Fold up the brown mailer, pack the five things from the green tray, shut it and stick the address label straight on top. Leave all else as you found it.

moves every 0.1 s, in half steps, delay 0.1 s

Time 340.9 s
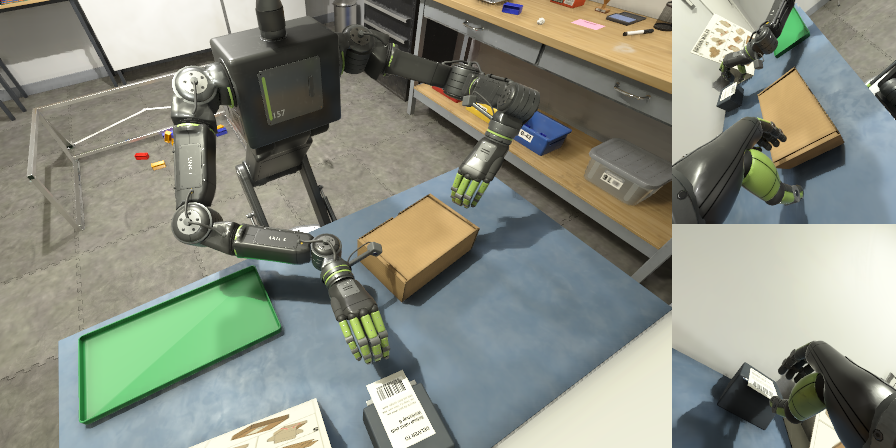C548 R513654313530562428524421443034t515522624i521571626m504571625r487572622l473574610e417638377 L575646410510599509572487568071t515496624i521410626m504411626r488410622l473412610e583617491

hold
L497498499
hold
L496498500
hold
hold
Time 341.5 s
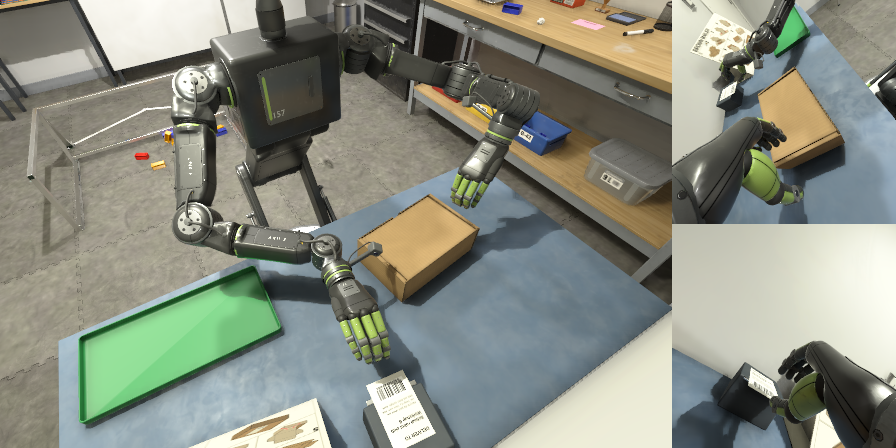C548 R513654313530562428524421443034t515522624i521571626m504571625r487572622l473574610e417638377 L575646410510599509572487568071t515496624i521410626m504411626r488410622l473412610e583617491

R502522487
R509544475
R515546462
R519530455t500504500i500494499m500496500r500494500l500496500
R512514464
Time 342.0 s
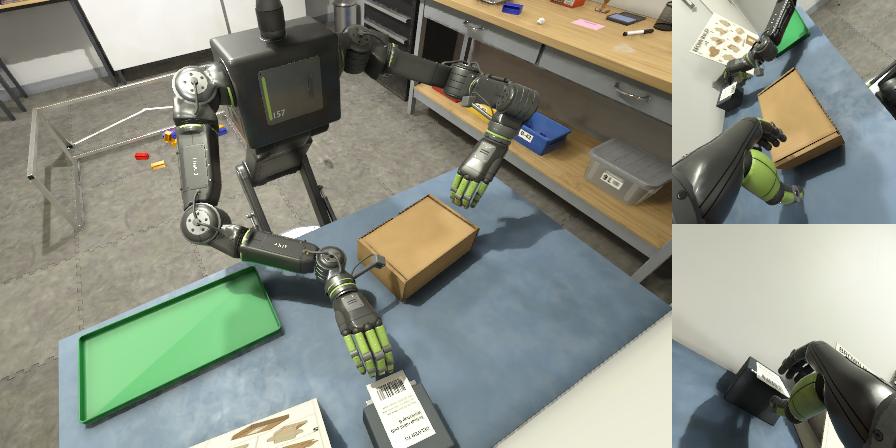C548 R516662308530562427524421443034t515522624i521571626m504571625r487572622l473574610e422639379 L575646410510599509572487568071t515496624i521410626m504411626r488410622l473412610e583617491

R505502481t500504500i500495500m500496500r500494500l500496500
R501496493t500503500i500497500m500496500r500494500l500495500
Rt500503500i500496500m500496500r500494500l500495500
Rt500503500i500496500m500496500r500494500l500494500
Rt500504500i500496500m500496500r500494500l500494500
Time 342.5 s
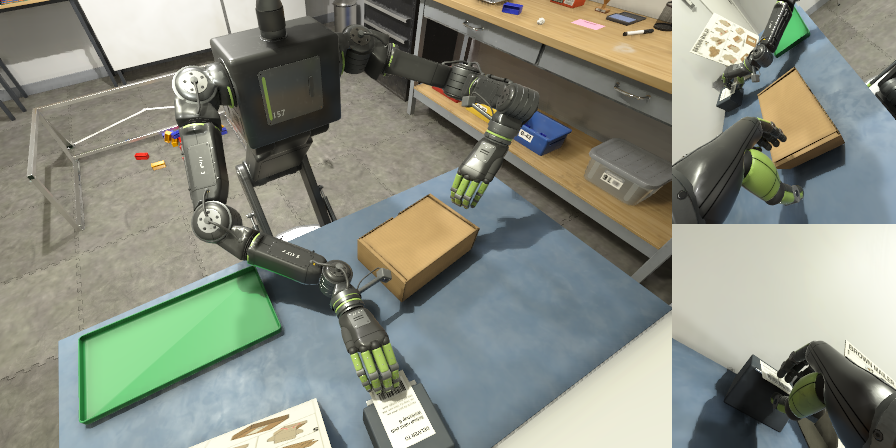C548 R518664302530562428524421443021t515528624i521564625m504564625r487562622l473567610e427639379 L575646410510599509572487568071t515496624i521410626m504411626r488410622l473412610e583617491

Rt500504500i500496500m500496500r500494500l500494500
Rt500504500i500496500m500496500r500494500l500494500
Rt500504500i500496500m500496500r500494500l500494500
Rt500504500i500496500m500496500l500494500
Rt500504500i500495500m500496500
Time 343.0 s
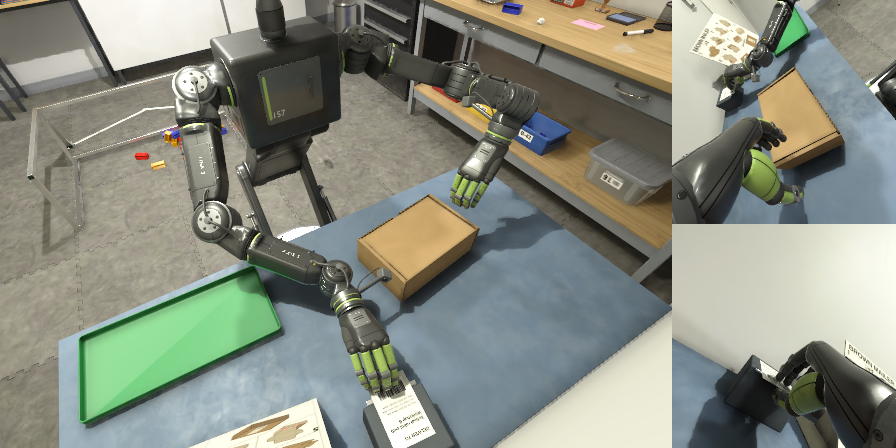C548 R518664302530562428524421443009t515533624i521557625m504558625r487553622l473557610e427639379 L575646410510599509572487568071t515496624i521410626m504411626r488410622l473412610e583617491

Rt500505500i500495500m500496500
Rt500499500m500496500
Rt500504499i500498499m500499500r501498499l500498500
Rt501513495i500494497m500498498r501497499
Rt502522492i499491496m500497497r501497499
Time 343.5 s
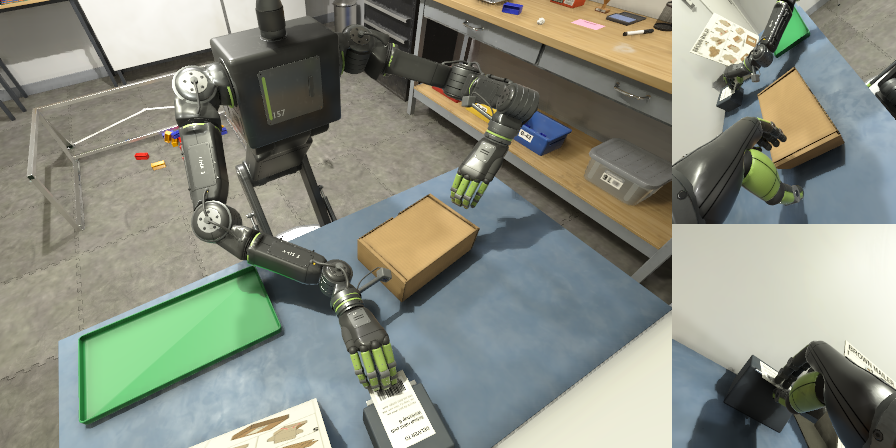C548 R518663302530562427524421443004t515534625i521553626m504554626r487551622l473553610e427639379 L575646410510599509572487568071t515496624i521410626m504411626r488410622l473412610e583617491

R497498499t502523491i499490496m500495497r500496498
R497490502t502520492
R496480505t502517493i499489495r501494497
R492464511t502516494i499488495m500495498e483486486
R488448520l500499500
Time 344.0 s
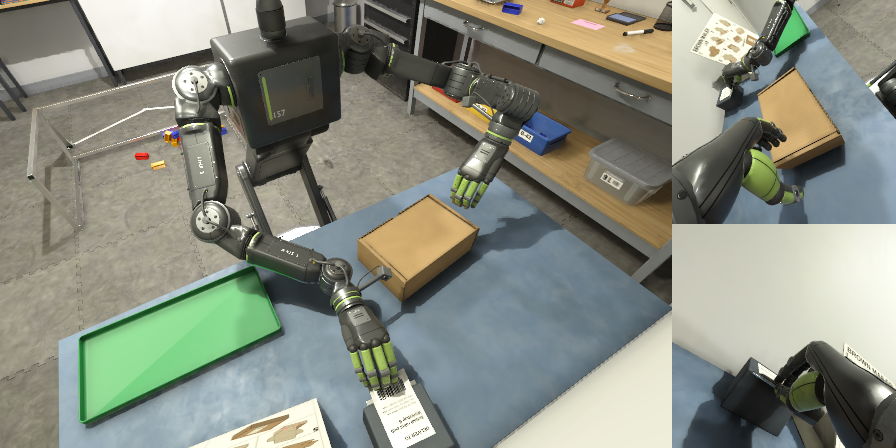C548 R518661302530562427524421443000t515541623i521553625m504553624r487551622l473551610e426638379 L575647410510599509572487568071t515496624i521410626m504411626r488410622l473412610e583617491

R484436529r500498499
R484432537
R483434539
R482440537e475482489
R488460523
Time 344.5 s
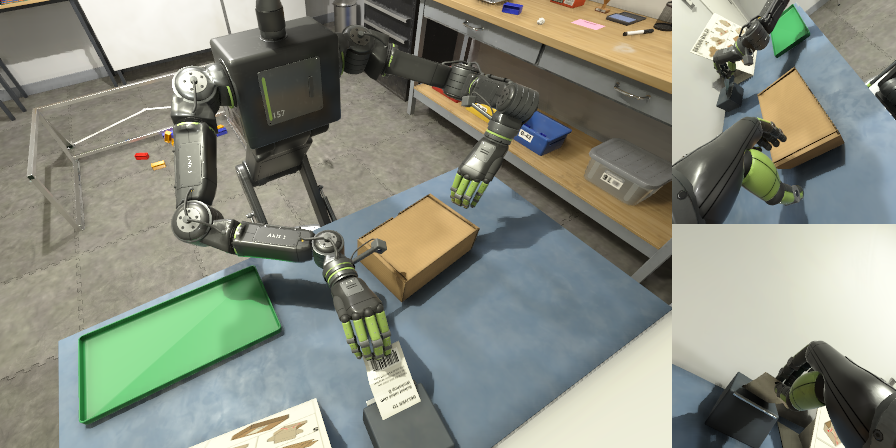C548 R515646311530562427524421443000t515542623i521552625m503553624r488546620l473550610e418635375 L575646410510599509572487568071t515496624i521410626m504411626r488410622l473412610e583617491

hold
hold
hold
hold
hold
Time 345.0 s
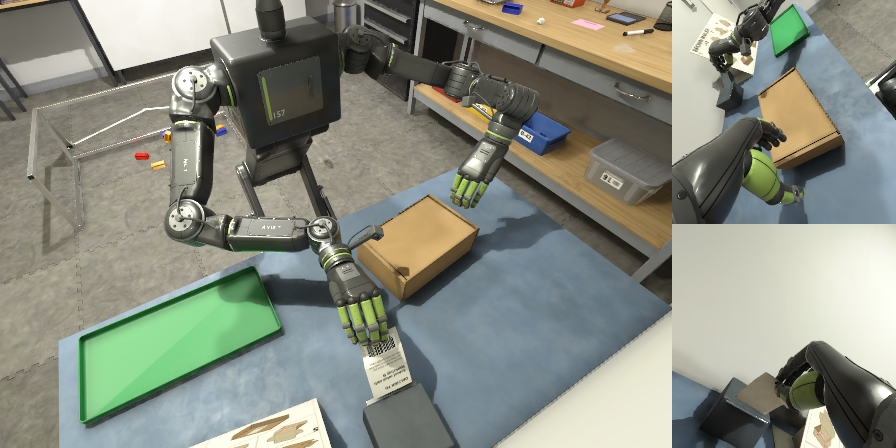C548 R513641313530562428524421443000t515542623i521552625m503553624r488547620l473550610e416633374 L575646410510599509572487568071t515496624i521410626m504411626r488410622l473412610e583617491

hold
R496496500
hold
Rt501514494i499488495
hold
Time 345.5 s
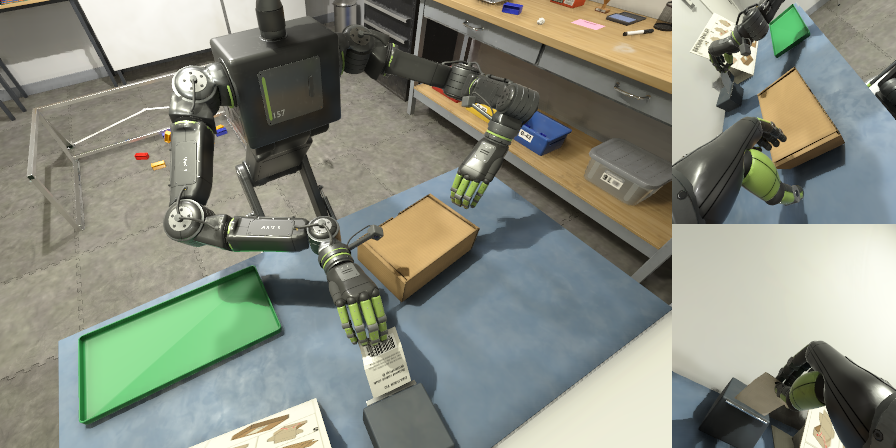C548 R513641313530562427524421443000t515542623i521552625m503553624r488547620l473550610e416633374 L575646410510599509572487568071t515496624i521410626m504411626r488410622l473412610e583617491

hold
R509472529493468508500
R521446559489440517500
R527448581489444517500e454452480
R536468594492462514500e490470487
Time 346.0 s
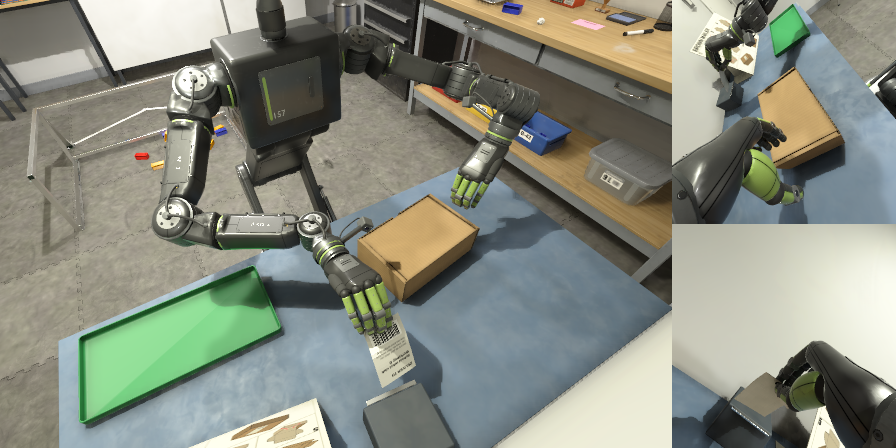C548 R516636319541561433540421453000t515542623i520552625m503553624r488547620l473550610e409628372 L575646410510599509572487568071t515496624i521410626m504411626r488410622l473412610e583617491

R542484600495478507500e520492496
R545492601496490505500e538508502
R545496601496494505500e549514505
R543500602497494504500e557514507
R540498601497496504500
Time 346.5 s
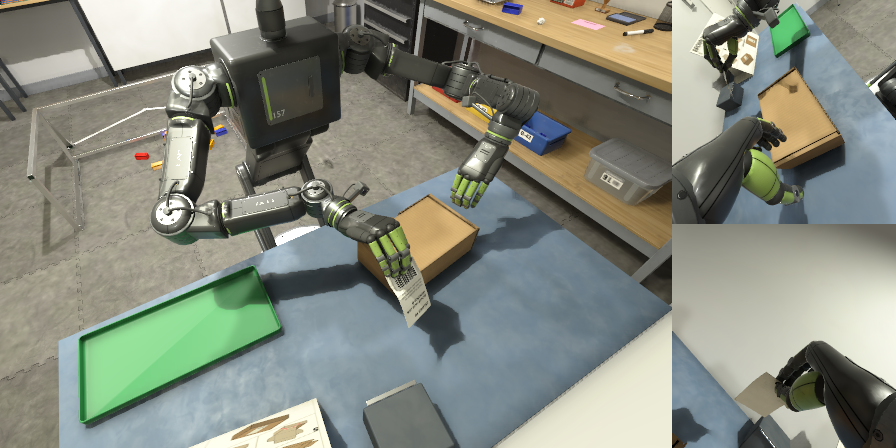C548 R527632346549561438555423467000t515542623i520552625m503553624r488547620l473550610e414626371 L575646410510599509572487568071t515496624i521410626m504411626r488410622l473412610e583617491

R540496601497498504500
R542496600499498503500t500513495m501495498
R542500600e576518526
R536510601e573520533
R527518595t501514494i500487494e563526538
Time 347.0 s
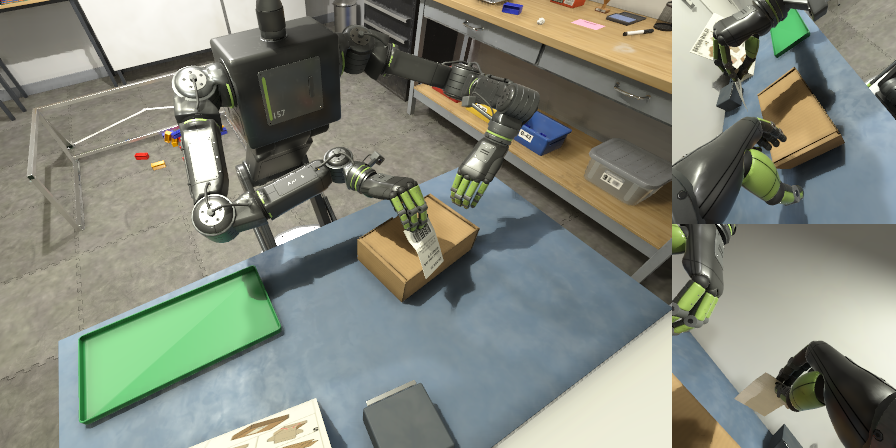C548 R539632373549562438557424469000t515542623i520552625m504552624r488547620l473550610e433632376 L575646410510599509572487568071t515496624i521410626m504411626r488410622l473412610e583617491

R511528565e534526532
R493534533e505524518
R481534520e491522509
R478534519t500515494i497489495m500494497l500499500e489520509 L497498499502500499500
R481532520
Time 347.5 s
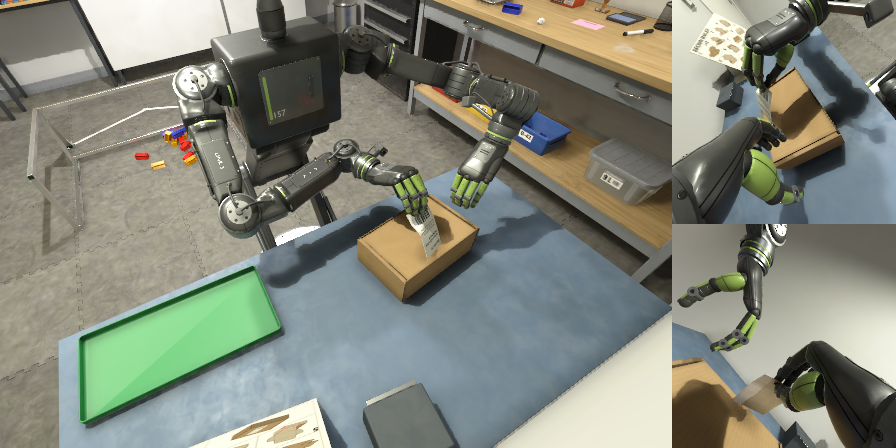C548 R541640388549562438557424469000t515541623i523551625m504553625r488547620l473550610e440638383 L575646410510599509572487568071t515496624i521410626m504411626r488410622l473412610e583617490

R484534520
R485536518t502515494
R486536517
R487536514
R487534514e493514508
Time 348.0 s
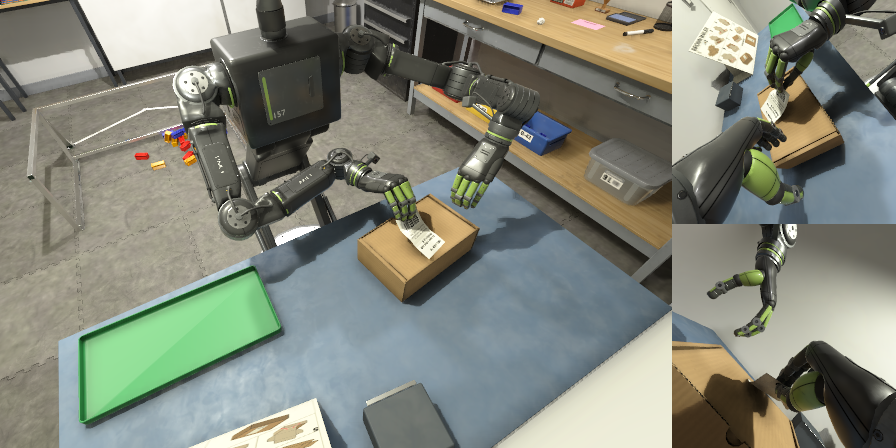C548 R538650393549562438558424470000t514541623i519551625m504552624r488547620l473550610e436644386 L575646410510599510572486568071t515496624i521410626m504411626r488410622l473412610e583617490

R491522509e497506504
R495506503
hold
hold
R497498502504506495500 L477504479
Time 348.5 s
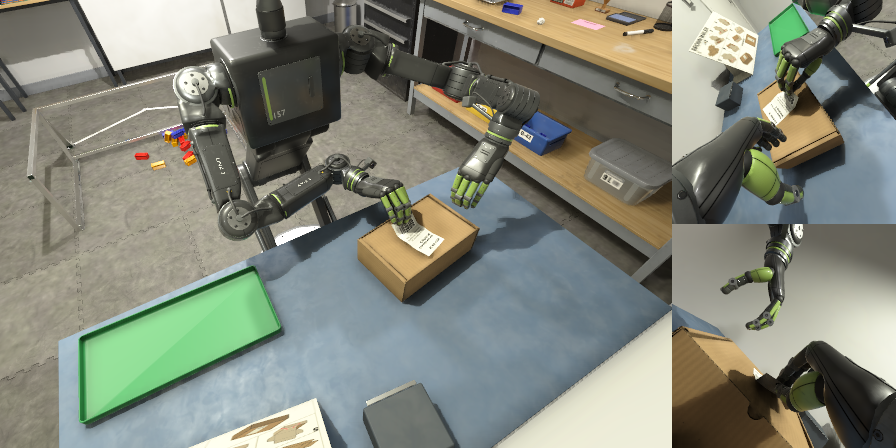C548 R536655395549562438558424470000t514541623i519551625m504552624r488547620l473550610e435646388 L575646410510599510572486568071t515496624i521410626m504411626r488410622l473412610e583617490

R497498502506510490500 L458510457
R497498502508512489500 L449512446
R497498502508512489500 L452512447
R497496504508512489500 L452512447
R497496504508512489500 L455512452
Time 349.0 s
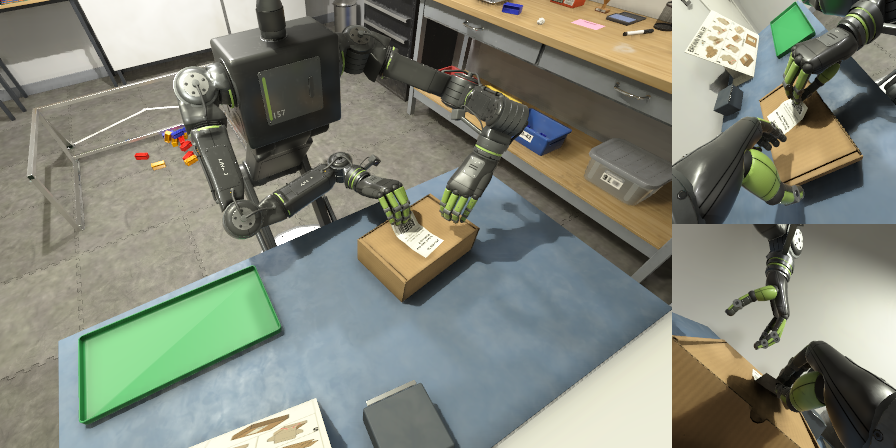C548 R536655395548562438549422461000t514541623i519551625m504552624r488547620l473550610e437649391 L566649399510599510572486568071t515496624i521410626m504411626r488410622l473412610e580620480

R497498504508512489500 L470506471
R497498502508512489500
R497498502505508493500
R497498502
hold
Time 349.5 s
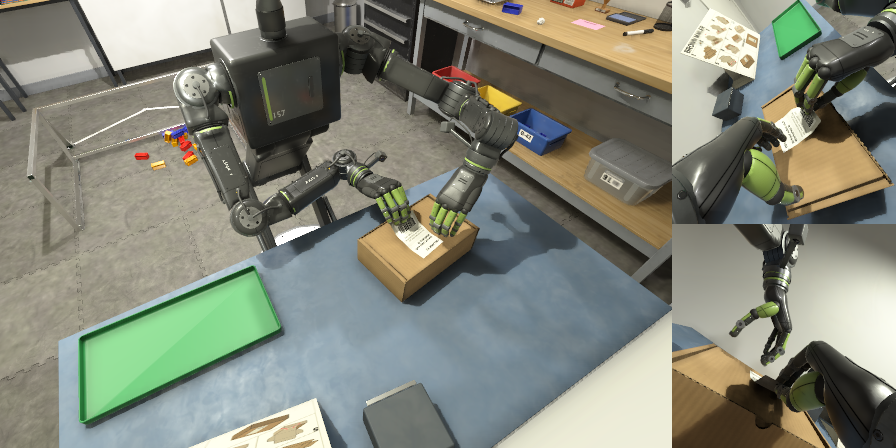C548 R536655395548561437538421452000t514541623i519551624m504553624r488547620l473550610e439652396 L560651393510599510572486568071t515496624i521410626m504411626r488410622l473412610e578621473

hold
R499498503500504500500 L490504494
R500498504500506500500 L483510489
R500498504502508499500 L479514487
R500498504500508500500 L479514487
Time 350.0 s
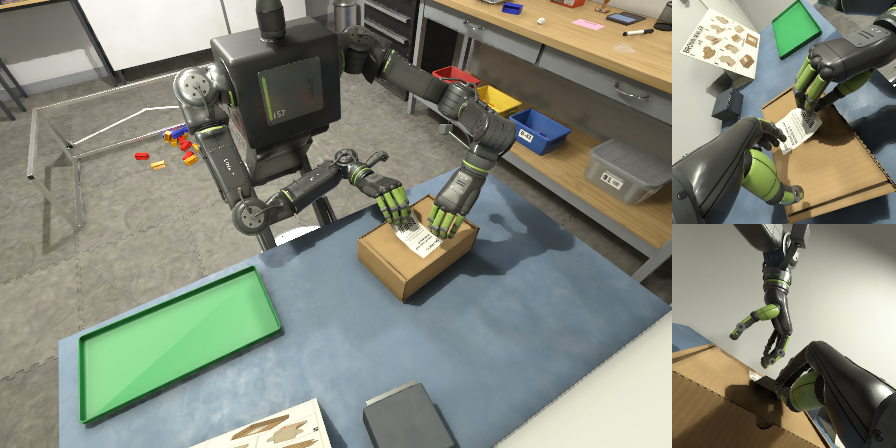C548 R536655396546561436536421451000t514541623i519551624m504553625r487548620l473550610e440653397 L559653391510599510572486568071t515496624i521410626m504411626r488410622l473412610e577622472

R500498504500508500500 L479514487
R500498504500508500500 L480512488
Re511496503 L487506493
Rt503514495i501490496m501493496r501498499 L495502498
hold
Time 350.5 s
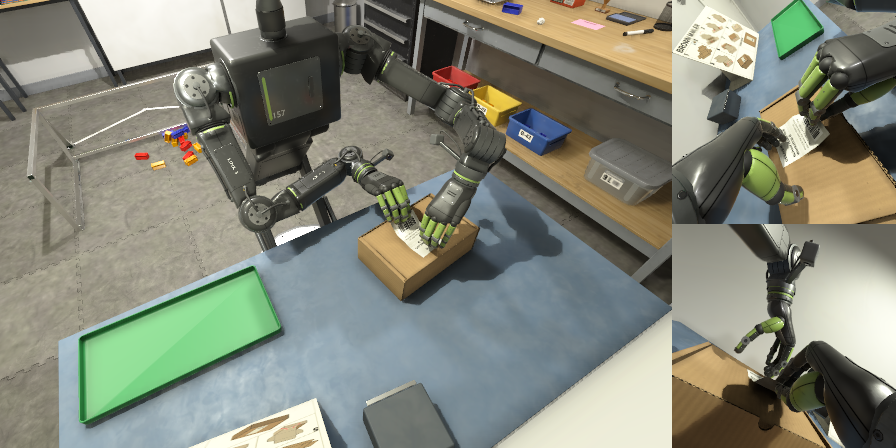C548 R536655396542561433533421448000t514541623i519550624m503553625r487548621l473550610e444653400 L554656388510599510572486568071t515496624i521410626m504411626r488410622l473412610e575624469

hold
L498496501
R500496500
R501486497
R503476494
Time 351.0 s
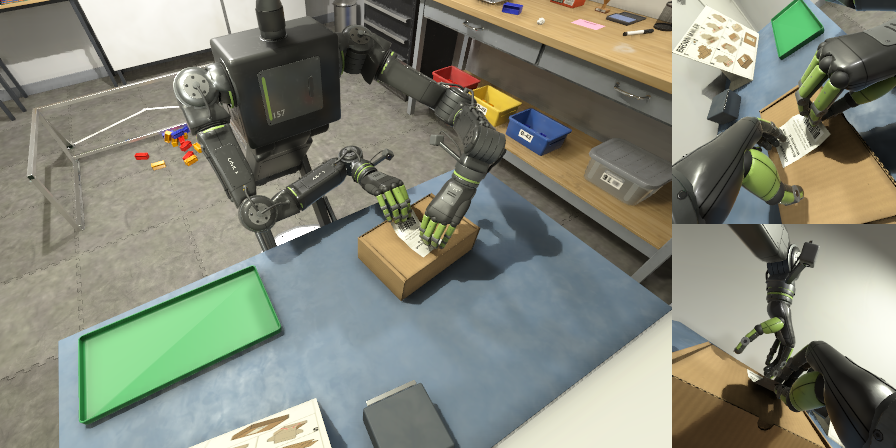C548 R536655396542561433533421448000t514540623i522550624m504553624r488548621l473549610e444653400 L554656388510599510572486568071t515496624i521410626m504411626r488410622l473412610e575624469

R504472491i499492496r500501500
R502472492
R502470492
R501472493
R500482496
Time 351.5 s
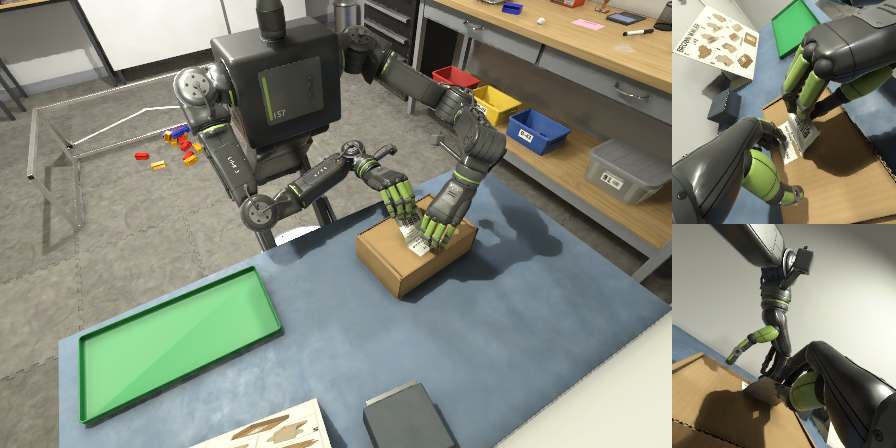C548 R538648394542562433533421448000t515541623i522550624m504553624r488548620l473550610e445651398 L554656388510599510572486568071t515496624i521410626m504411626r488410622l473412610e575624469

R497492499
hold
hold
L521494521500504500500
L542490543500508500500
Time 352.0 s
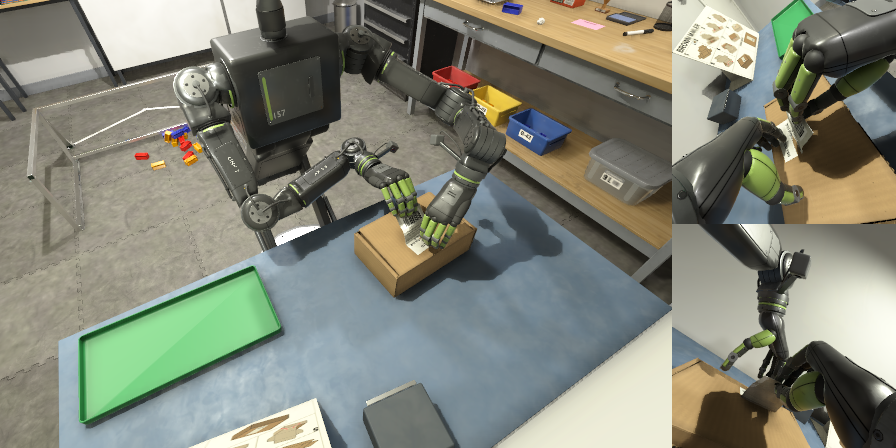C548 R538646393542561433533421448000t515541623i522550624m504553624r488548620l473550610e446650398 L554656388510599510572486568071t515496624i521410626m504411626r488410622l473412610e575624469

L545490560500508500500
Rt503515494i498491496m501493496 L531494565500508500500
L513498568
L496500566
L490504544
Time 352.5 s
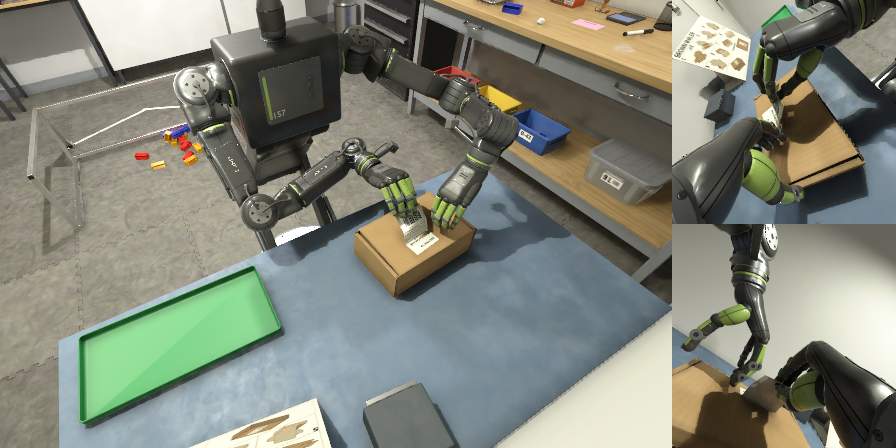C548 R538646393542561433533421448000t515541623i521550624m505553624r488548620l473550610e446650398 L563655403511599509576486563071t515496625i521410626m504411626r488410622l473412610e580623484

L494510517e504496520
L497512502
L498512501
L497514502
L497514502
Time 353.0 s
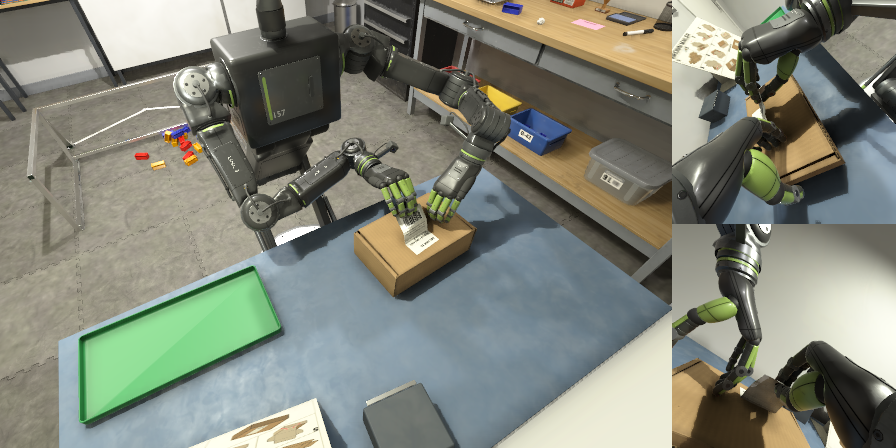C548 R538646393542561433533421448000t515541623i521551625m505552624r488548620l473550610e446650398 L562658409510599509576487563071t515496625i521411626m504411626r488410622l473412610e581622490

L497508502
R498498501
Li500500499
hold
hold
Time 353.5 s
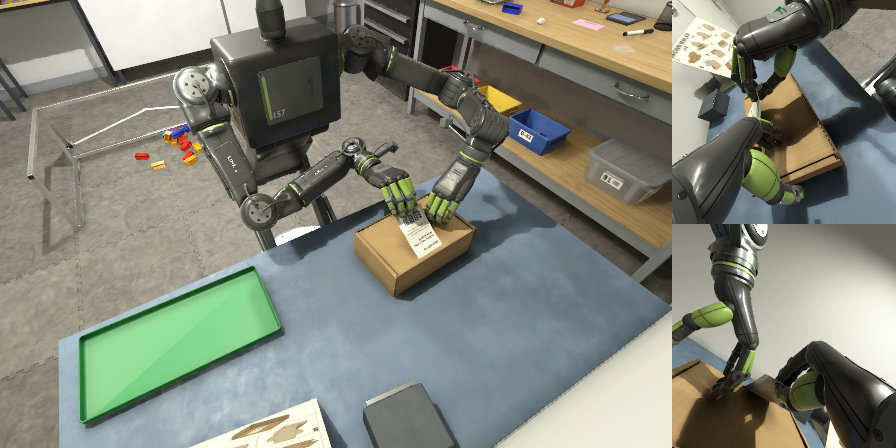C548 R538646394542561433533421448000t515541623i521551625m505552624r488548620l473550610e446650398 L562659409510599508576487563070t515496625i521411626m503411625r488410622l473412610e581623490

R493500508500502500500t504514495i499490496 Lm501499501
R488504516500504500500e503502505 L498500501m501498501
R487510518 L496480497
R488512516500502500500 L492460490
R487514514 L483458473
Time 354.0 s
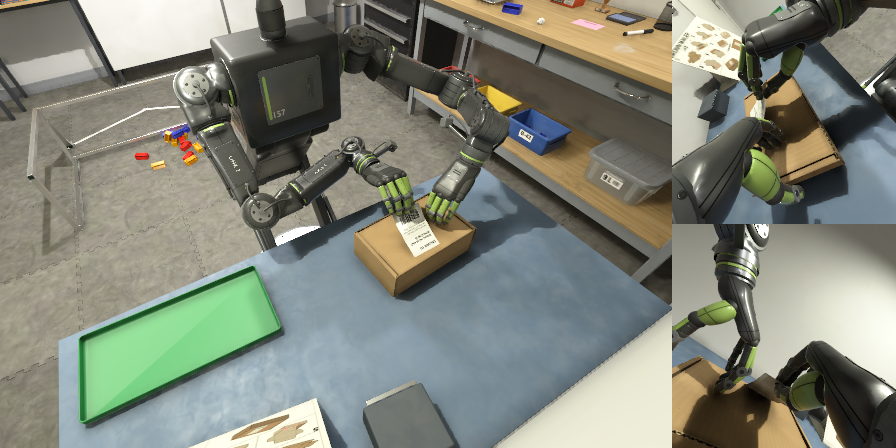C548 R537648396541561432532421448000t515541623i520551625m505552624r488548620l473550610e446651399 L562658409510599509576487563071t515496625i521411625m504410626r488410622l473412610e581623490

R486514512 L474474457m500501500
R490510508 L472488449
L473494447
L471494448
L474496453
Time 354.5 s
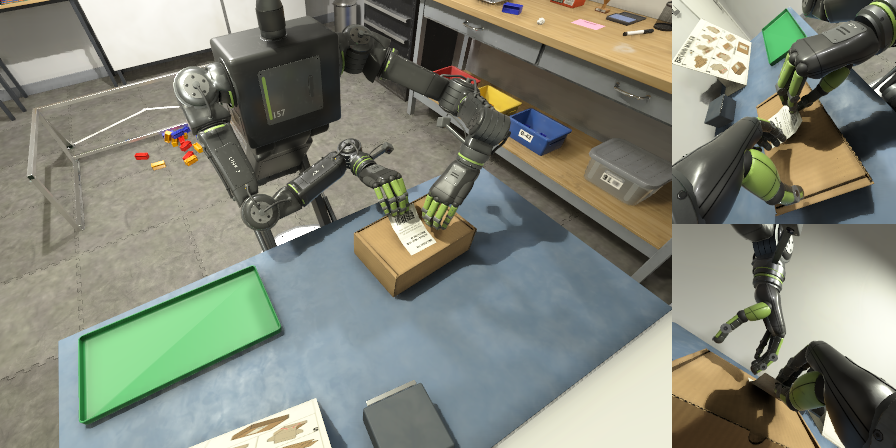C548 R535651398540562432532421447000t516541623i520551625m505552624r488548620l473550610e445653401 L557652397510599509576486563071t515496625i521411625m504410626r488410622l473412610e579622477

L482496471
hold
hold
hold
hold
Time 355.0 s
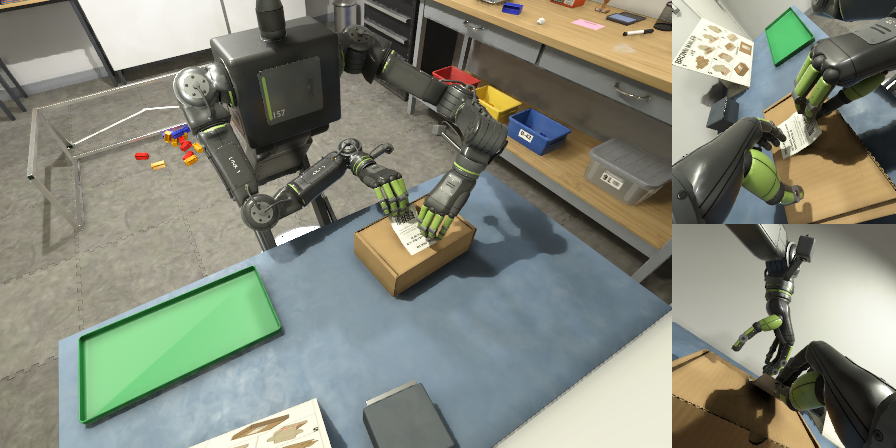C548 R535651398540562432532421447000t516541623i520551625m505552624r488548620l473550610e445653401 L553652391510599509576486563071t515496625i521411625m504411626r488410622l473412610e576622470

R492498498500494500500 L494504497
R488498495500490500500 L487510493
R489502497 L484514493500502500500
R495506503 L484512493
R496504505
